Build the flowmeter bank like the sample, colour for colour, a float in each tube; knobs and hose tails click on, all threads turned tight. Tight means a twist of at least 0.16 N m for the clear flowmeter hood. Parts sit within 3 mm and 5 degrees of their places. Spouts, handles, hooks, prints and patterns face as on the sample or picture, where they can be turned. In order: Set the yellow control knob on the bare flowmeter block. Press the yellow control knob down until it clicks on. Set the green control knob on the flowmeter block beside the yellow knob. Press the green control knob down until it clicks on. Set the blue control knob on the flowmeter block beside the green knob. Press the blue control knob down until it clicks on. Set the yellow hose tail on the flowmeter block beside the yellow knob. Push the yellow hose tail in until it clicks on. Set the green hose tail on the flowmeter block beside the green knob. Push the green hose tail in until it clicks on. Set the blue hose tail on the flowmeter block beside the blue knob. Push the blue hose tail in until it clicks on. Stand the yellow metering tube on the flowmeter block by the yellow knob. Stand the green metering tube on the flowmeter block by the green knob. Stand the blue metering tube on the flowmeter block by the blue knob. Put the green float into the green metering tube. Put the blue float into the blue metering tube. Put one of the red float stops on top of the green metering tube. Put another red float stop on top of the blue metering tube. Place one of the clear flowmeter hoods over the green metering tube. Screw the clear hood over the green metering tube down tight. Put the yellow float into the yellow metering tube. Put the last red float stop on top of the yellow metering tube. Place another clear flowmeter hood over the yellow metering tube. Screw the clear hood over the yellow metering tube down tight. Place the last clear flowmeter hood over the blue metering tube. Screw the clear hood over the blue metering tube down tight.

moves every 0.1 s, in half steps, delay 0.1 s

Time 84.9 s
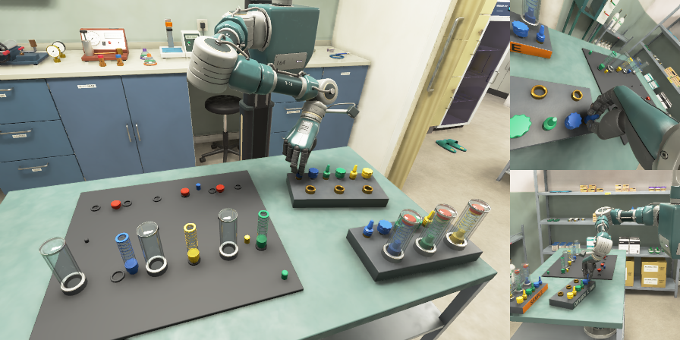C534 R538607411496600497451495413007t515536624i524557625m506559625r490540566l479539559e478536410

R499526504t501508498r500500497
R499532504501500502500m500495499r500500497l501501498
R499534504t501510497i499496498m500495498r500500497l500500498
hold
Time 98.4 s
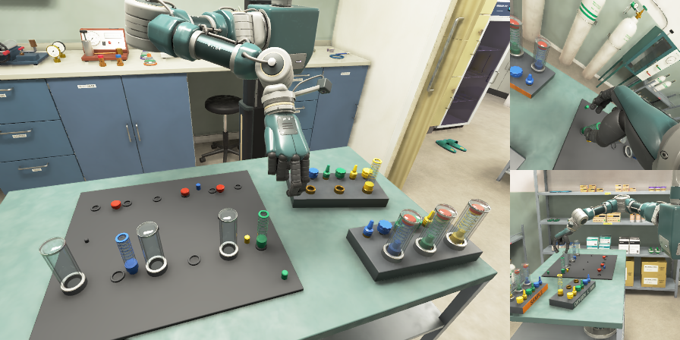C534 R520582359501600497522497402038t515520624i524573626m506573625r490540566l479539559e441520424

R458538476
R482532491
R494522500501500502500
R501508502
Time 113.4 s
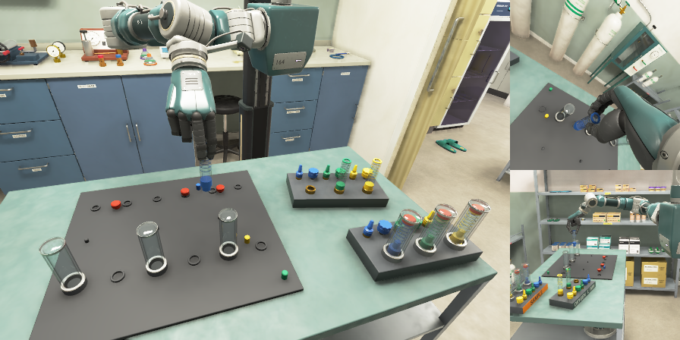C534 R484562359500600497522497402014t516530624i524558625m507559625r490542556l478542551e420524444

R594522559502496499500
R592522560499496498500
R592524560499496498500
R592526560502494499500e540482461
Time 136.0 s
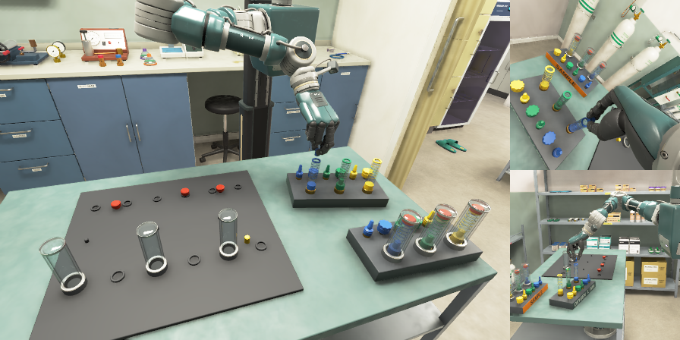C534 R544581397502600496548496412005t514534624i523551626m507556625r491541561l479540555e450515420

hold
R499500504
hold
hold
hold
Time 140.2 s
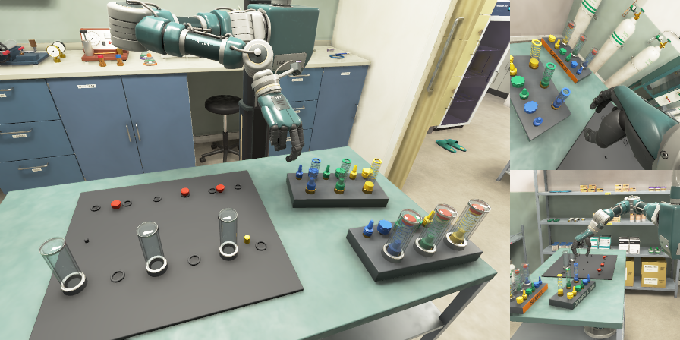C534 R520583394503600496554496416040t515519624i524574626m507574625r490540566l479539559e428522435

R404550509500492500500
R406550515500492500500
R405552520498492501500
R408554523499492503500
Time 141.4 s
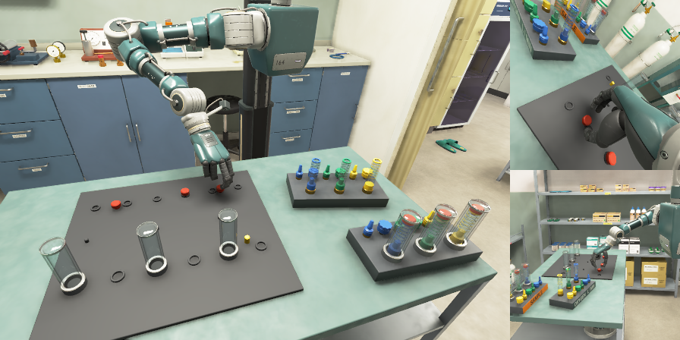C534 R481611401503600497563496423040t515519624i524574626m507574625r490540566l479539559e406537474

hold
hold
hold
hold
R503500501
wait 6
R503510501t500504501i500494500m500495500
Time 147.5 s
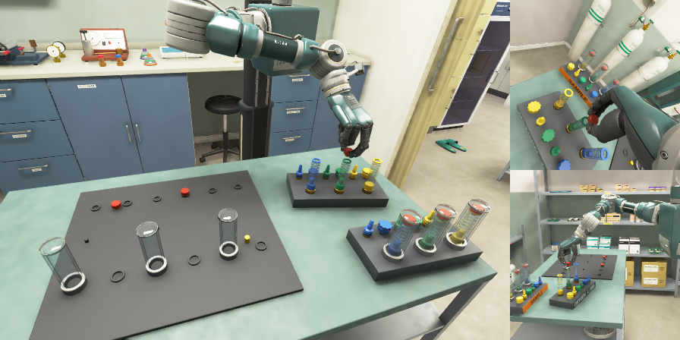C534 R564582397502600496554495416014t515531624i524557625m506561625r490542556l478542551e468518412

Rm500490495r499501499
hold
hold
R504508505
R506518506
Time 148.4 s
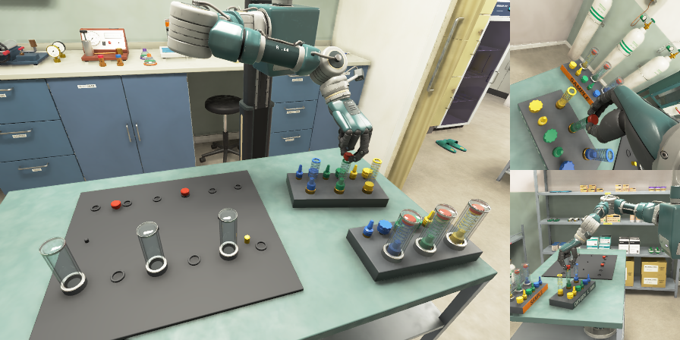C534 R565585398502600496554496416014t515531624i524557625m506561625r489543556l478542551e469520412

R501516504e502502499
R501516504
R501512504
hold
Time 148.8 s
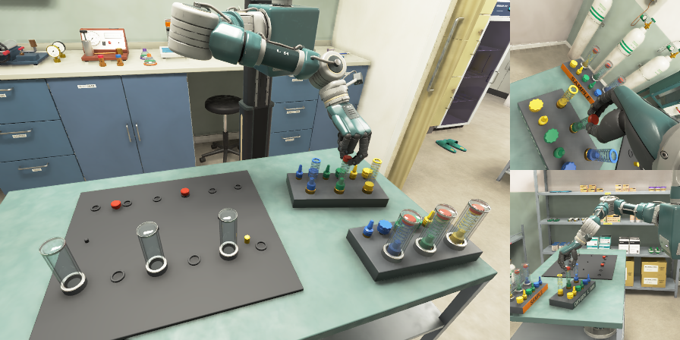C534 R565588398502600496554495416014t515531624i524557625m506561625r489543556l478542551e469520412

R499510504
hold
Rt501513496i499494498m500494497
R499504504t500504499i500498499m500498499
R499500504t500499500i500501500m500501500
R499498504t500499500i500501500
R499494504t500498500i499502500m500501500
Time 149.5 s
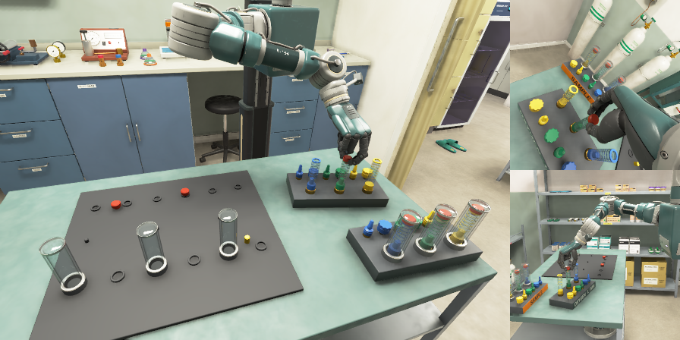C534 R565588398502600496554495416016t515529624i524558625m506562624r489543556l478542551e469520412

R501482504t500498500i500502500m500502500
R499468503t500495500i500507500m500506500r500499501l500499501
R490460497t500491500i500514500m500510500r500499502l500500503
R475460489500502500500t500493500m500508501r500498506l501498505
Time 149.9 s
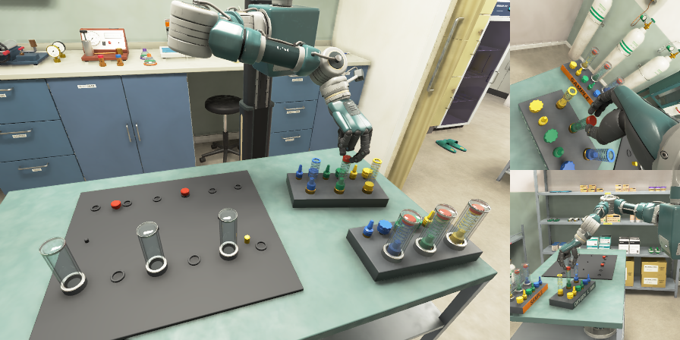C534 R565584398502600496554495416022t515526624i524562625m506565624r489542556l478541551e469519412

R447470474t500497500r500499504l501499503e443488519
R422486463500504500500l501498503e419498528
R403500457500504500500m500501500r501499503l501499503e405512537
R394512460500504500500e401524544
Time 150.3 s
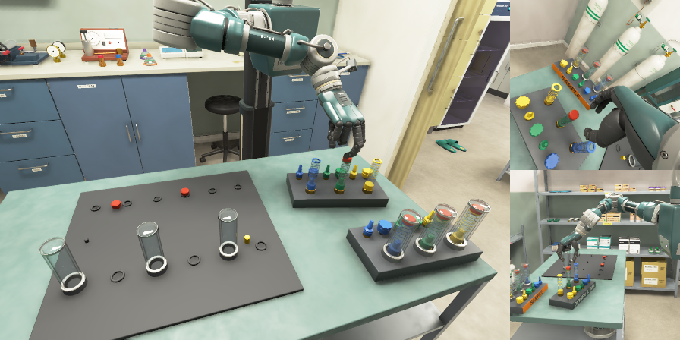C534 R555578392502600496553495415039t515520624i524574625m506573625r490541561l478540556e458517416

R391518465500506500500r500499503e405522551
R391522472l500500501
R394526479500504500500r500500502l500500501
R391528484498506501500r500501501
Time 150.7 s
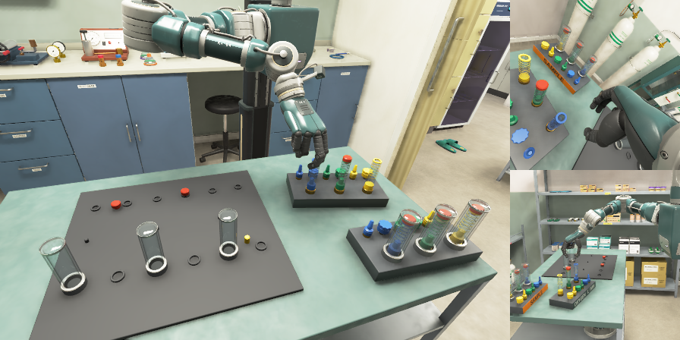C534 R532582385503600496550495413039t515520624i524574625m506574625r490539565l479539559e438521426

R389530491499506503500r500501501
R387530498501506502500
R388532506
R390534512500504500500
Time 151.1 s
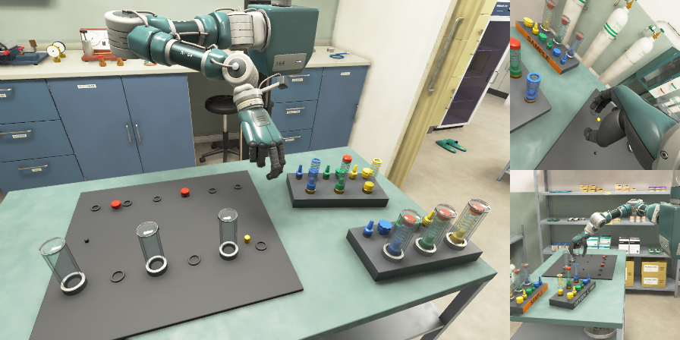C534 R509588382502600496547495412039t515520624i524574625m506574625r490540566l479539559e422528441

R392534518500506500500
R392534524500506500500
R394534530498504501500
R396534535498504501500e467518602
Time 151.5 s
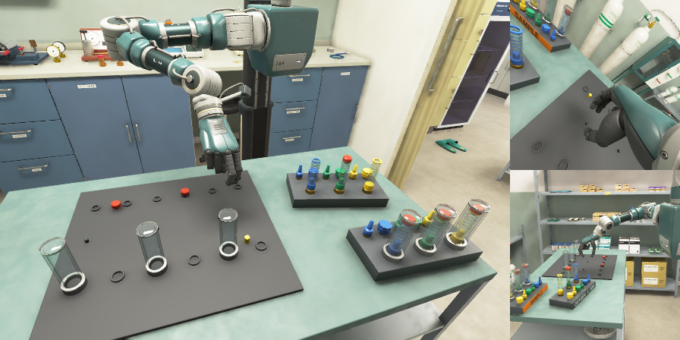C534 R486595385502600496543495410039t515520624i524574625m506574625r490540566l479539559e410533461

R399538539501506502500e474516598
R408540540e482512589
R427544535
R450542526500502500500
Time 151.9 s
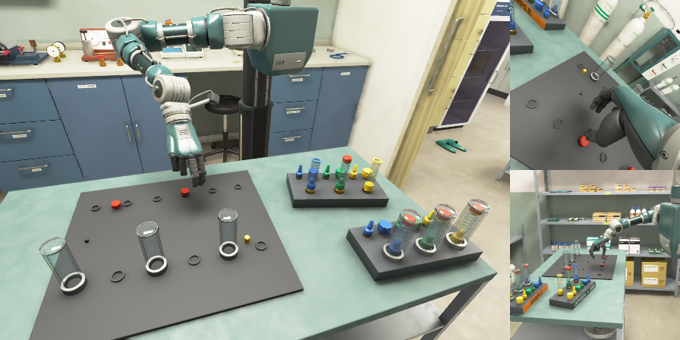C534 R465603393502600496541495409039t515520624i524574625m506574625r490540566l479539559e405537481

R477534514
R494524506
hold
R503504501
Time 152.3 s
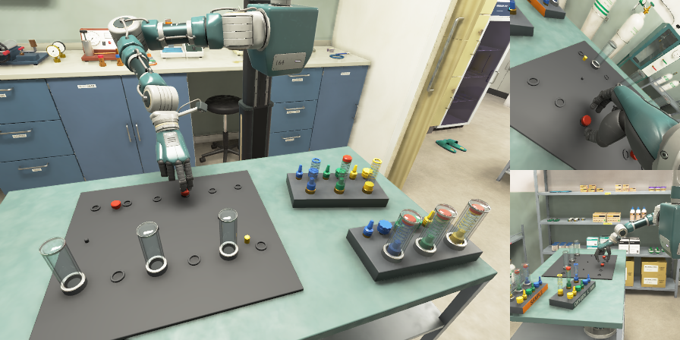C534 R458611396502600496540495408039t515520624i524574625m506574625r490540566l479539559e404536486

hold
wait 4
R504498499
hold
hold
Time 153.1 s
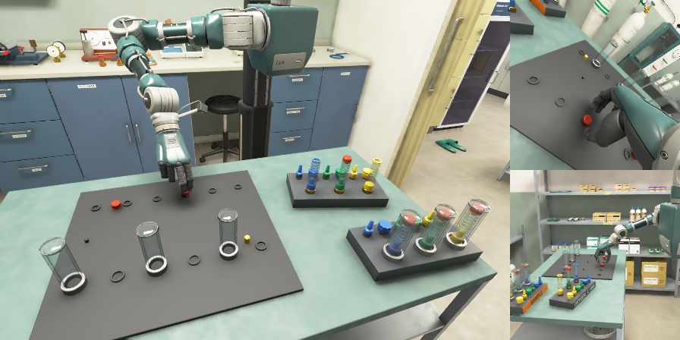C534 R458611396502600496540495408039t515520624i524574625m506574625r490540566l479539559e404536486

hold
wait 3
R503510501t500504500i500495500m500495500
R503522501
R503528501t500504500i500495500m500495500
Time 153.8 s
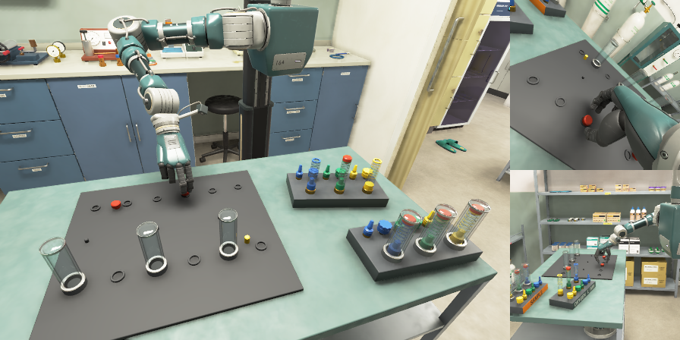C534 R458612396502600496540495408034t515522624i524571625m506571625r490540566l479539559e404536485

R503526501t500504500i500495500m500495500
R503516501i500495500m500495500
R503508501t500504500i500495500m500495500
Rt500504500i500495500m500495500
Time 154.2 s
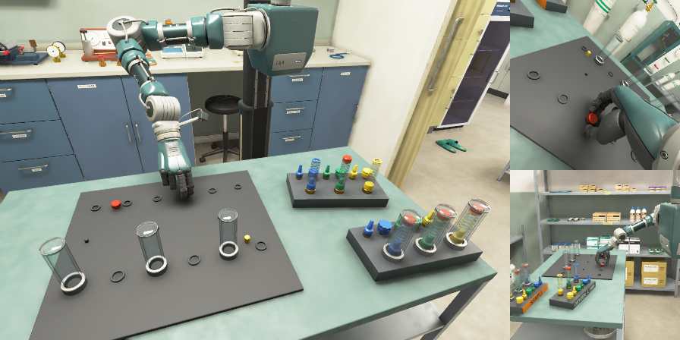C534 R458617396502600496540495408024t515527624i524565625m506565625r490540566l479539559e404537483

Rt500504500i500495500m500495500
Rt500504500i500495500m500499500
Rt500502499i500498499m500498499
Rt500509497i499496498m500495497r500500498l500500499
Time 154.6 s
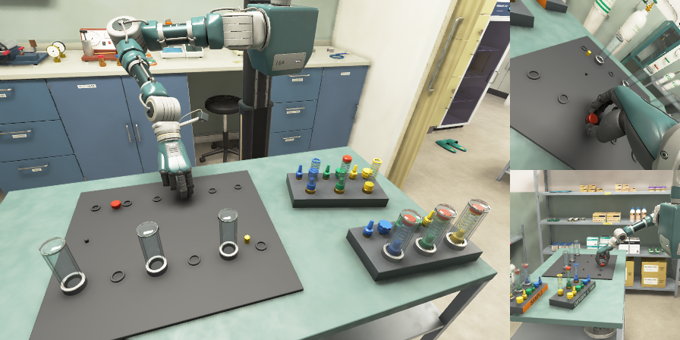C534 R458617396502600496540495408018t515529625i524561626m507562626r490540566l479539559e404537483

Rt501515496i498494498m499492497r500500497l501500497
Rt501511497i499495499m499494498r500500497
Rr500500497l501501497
R501496502i499494498r500500497
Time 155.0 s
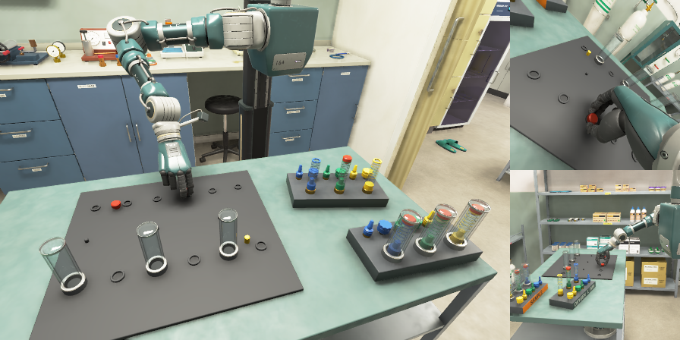C534 R458617396502600496540495408015t516531624i524561626m506561625r490540563l479539557e404537483

R501486502t500511497m500494497r500500497l500500498e500504506
R504474501r500500497l500500498
R520460495l500500498
R540450486t500512497i499494498m500494498r500501497l500501498
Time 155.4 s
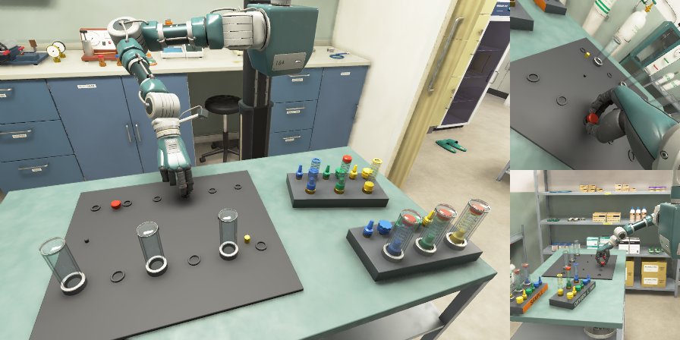C534 R458614396502600496540495408015t516531624i524560625m506561625r490540559l479540554e404537484

R566446477l500501498
R583446472500498500500t500513496
R594448472m500493497r499501499l500501499
R597450475500498500500t501514496i499493498
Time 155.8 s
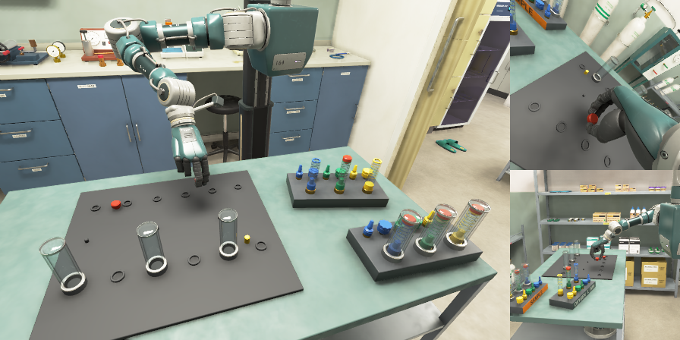C534 R472603391502600496541495409015t515531624i524560625m506561625r491541557l479541552e406536476

R600450483500496500500r499502499
R599450487
R601452493
R601452498500498500500t501515495m500492497
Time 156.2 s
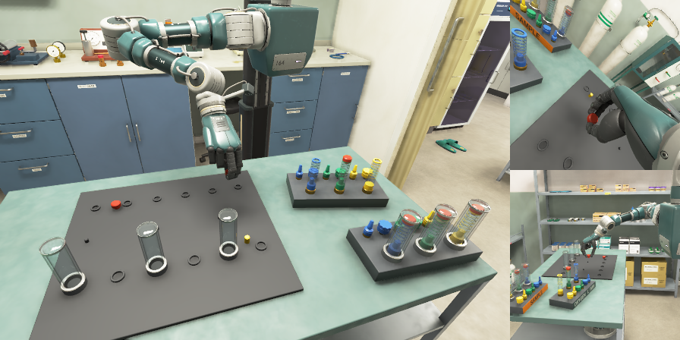C534 R492593387502600496542496409015t515531624i524560625m506561625r490543556l478541551e411533459

R601454506i498492497
R601454512500496500500e555466426
R601456516e560460429
R602458520
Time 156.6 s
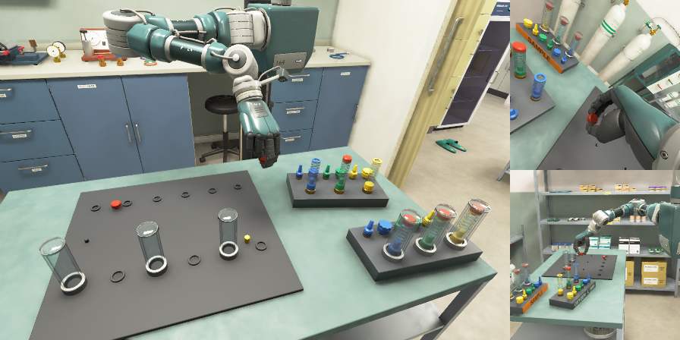C534 R513583387502600496544496410015t515531624i523560625m506561625r490543556l478541551e422527441

R603466528500498500500
R600470534499496498500
R590484535e572474450
R577498533500498500500e568478458
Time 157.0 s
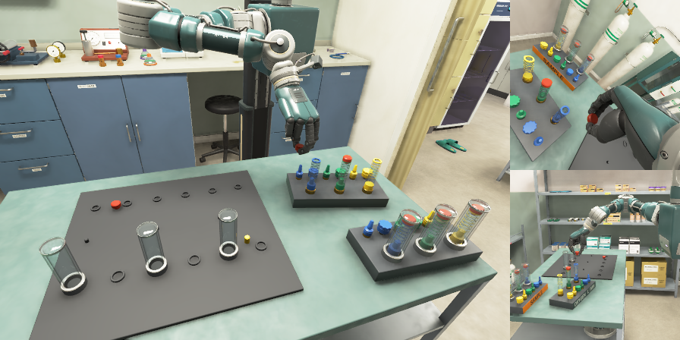C534 R534576392502600496545496411015t515531624i523560625m506561625r490543556l478541551e437520427

R553516526
R533528516
R513526508
R504516505
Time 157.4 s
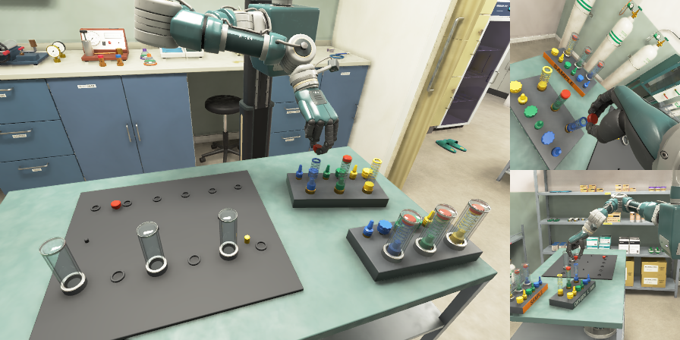C534 R544580396502600496546496411015t515531624i523560625m506561625r490543556l478541551e449517420

hold
hold
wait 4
R499498504
hold
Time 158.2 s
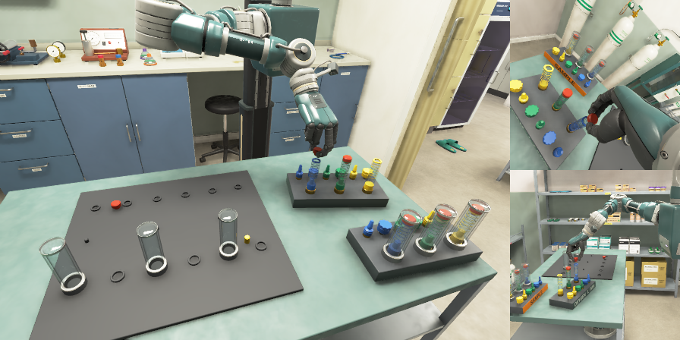C534 R544582397502600496546496411015t515531624i523560625m506561625r490543556l478541551e449518419

hold
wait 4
R503510503
R505518502
R505520502
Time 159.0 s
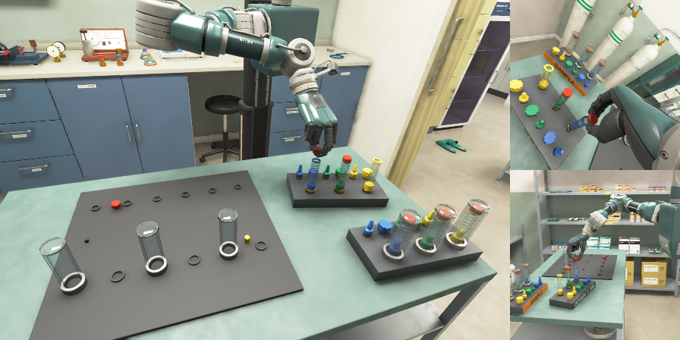C534 R544582397502600496546496411015t515531624i523560625m506561625r490543556l478541551e449519419

R503516503
R501516504
R501514502
R499516503
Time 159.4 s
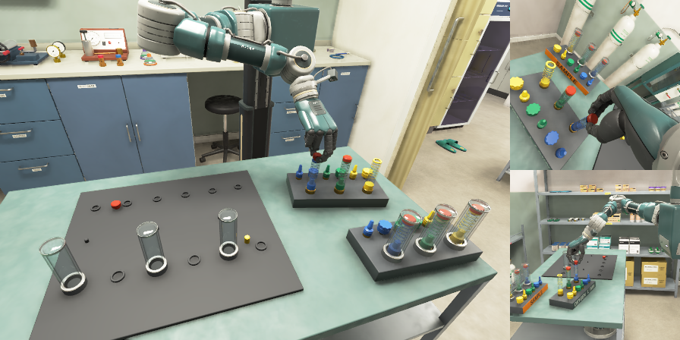C534 R545586397502600496546496411015t515531624i523560625m506561625r490543556l478541551e450520419

R499520503
hold
R499510503
hold
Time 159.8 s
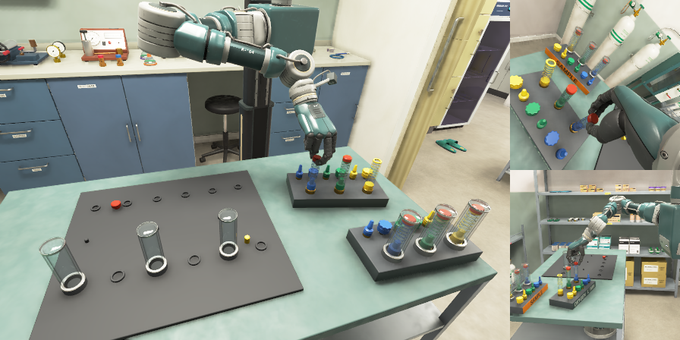C534 R544588396502600496546495411015t515531624i523560625m506561625r490543556l478541551e450521418

hold
R499504503t500508498i500497499m500496499
R499500503t500500501i500499500m500499500
R499500503t500499500i500501500m500501500
R499496504t500499500i500502500m500502500
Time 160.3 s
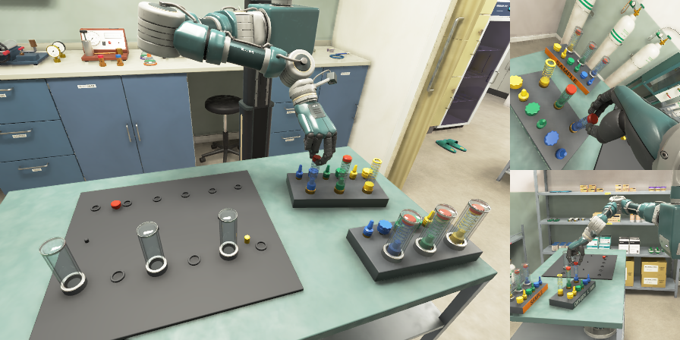C534 R544588396502600496546496411017t515529624i524560625m506561625r490543556l478541551e450521418

R499484504t500499499i500502500m500503500e497488503
R499470503t500498500i500503500m500503500e496480506
R495458498500496500500t500492500i500510500m500509500r500500503l500499502
R483454489500492500500t500487500i500515500m500514500r500499504l501498505
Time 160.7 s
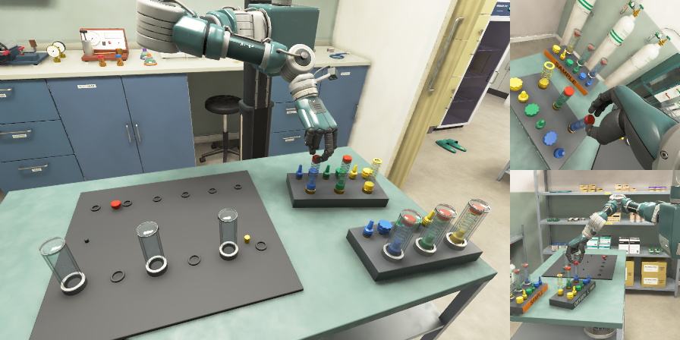C534 R544584396502600496546496411023t515527624i524564625m506565625r490543556l478541551e450519419

R463456466500482500500t500487500i500515500m500514500r501497505l500499504
R442466448501474502500r500498505
R429478433501466502500r500501504l500500502
R423486429500462500500r500501503
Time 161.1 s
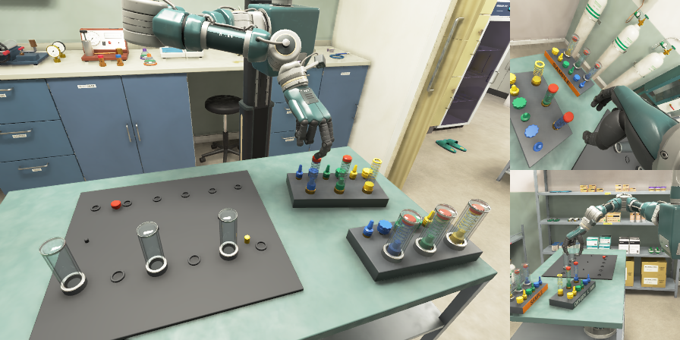C534 R535576388502600497558497419052t515513624i524580625m507580625r490540563l478540556e440518425

R420494426500462500500r500500502
R420498426501462502500l500500502e467508528
R420502426499462503500r500499501
R422502425499462503500l501500501
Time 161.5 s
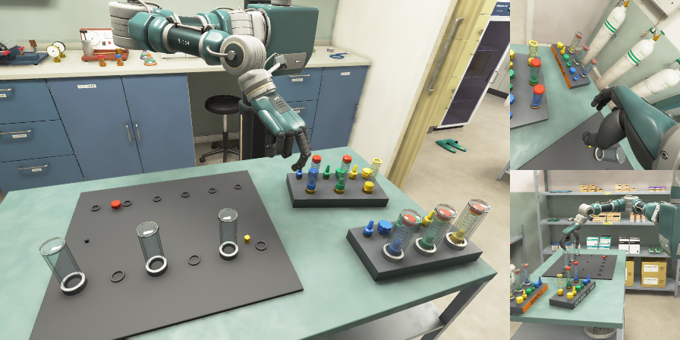C534 R518575372502600499578498438053t515512624i524581625m507580625r490541565l478540558e430522433

R421506428501460502500r500500501l501500501
R423510429501460502500
R426518432499462503500l500499501
R433524438499466503500
